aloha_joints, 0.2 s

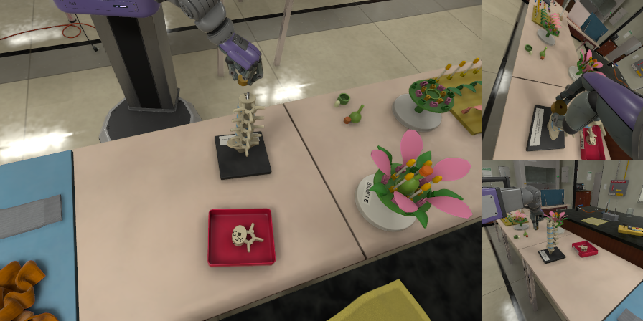R joints -46 92 76 21 -61 -37, 445 513 1027, 1 0 -100, 21 98 0, 25, tips 15 24 122, 24 64 123, 6 65 122, -8 28 64, -17 31 56. Torso joints 705. Base. Camera 1023 482 1551, -51 4 -86, -1 100 6
[-0.803, 1.614, 0.076, 0.370, -1.071, -0.650, 0.27, 0.015, 0.024, 0.122, 0.024, 0.064, 0.123, 0.006, 0.065, 0.122, -0.008, 0.028, 0.064, -0.017, 0.031, 0.056, 0.705, 0.000, 0.000, 0.000]

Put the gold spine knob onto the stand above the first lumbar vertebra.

[-0.752, 1.665, 0.108, 0.482, -1.212, -0.861, 0.11, 0.016, 0.037, 0.119, 0.023, 0.057, 0.121, 0.006, 0.060, 0.121, -0.008, 0.028, 0.063, -0.017, 0.031, 0.057, 0.705, 0.000, 0.000, 0.000]
